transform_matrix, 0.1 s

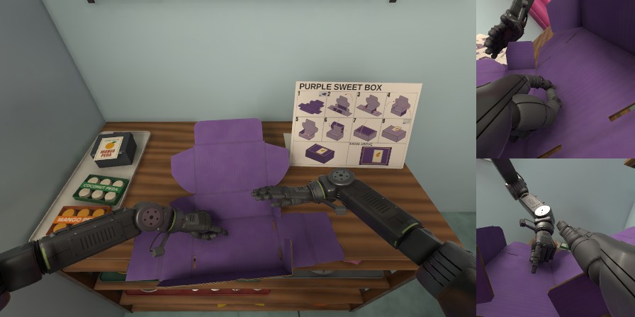R 453 -110 905, -38 58 -72, 23 81 54, 25, tips 48 87 63, 22 121 82, 3 129 85, -15 123 81, -33 103 72. L 428 84 834, 5 -22 -97, -21 95 -23, 0, tips 27 -66 79, 24 -95 101, 5 -34 54, -8 -31 50, -18 -31 46. Base. Camera 132 -2 1472, 69 -1 -72, -1 -100 0
right matrix: -0.898 0.226 -0.378 0.453 -0.042 0.810 0.584 -0.110 0.439 0.540 -0.718 0.905; gripper: 0.025; thumb: 0.048 0.087 0.063; index: 0.022 0.121 0.082; middle: 0.003 0.129 0.085; ring: -0.015 0.123 0.081; little: -0.033 0.103 0.072
left matrix: -0.977 -0.207 0.046 0.428 -0.212 0.952 -0.221 0.084 0.002 -0.225 -0.974 0.834; gripper: 0.000; thumb: 0.027 -0.066 0.079; index: 0.024 -0.095 0.101; middle: 0.005 -0.034 0.054; ring: -0.008 -0.031 0.050; little: -0.018 -0.031 0.046
base: 0.000 0.000 0.000

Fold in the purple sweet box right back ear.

right matrix: -0.896 0.228 -0.380 0.454 -0.042 0.810 0.585 -0.109 0.441 0.540 -0.716 0.892; thumb: 0.047 0.087 0.063; index: 0.022 0.121 0.081; ring: -0.015 0.121 0.082
left matrix: -0.980 -0.196 0.037 0.425 -0.200 0.965 -0.170 0.087 -0.002 -0.174 -0.985 0.821; index: 0.024 -0.062 0.106; middle: 0.005 -0.033 0.055
